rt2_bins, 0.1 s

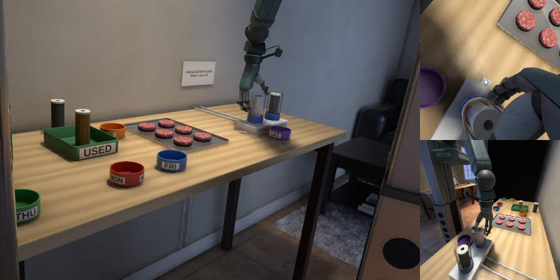R 413 -438 112, -26 -54 -80, 35 72 -60, 85, tips 15 -3 124, 21 97 125, 4 97 125. Camera -28 836 361, 41 -86 -30, -88 -46 11

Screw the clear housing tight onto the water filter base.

0 128 127 128 128 128 159 29 128 128 128 128 128 128 128 128 128
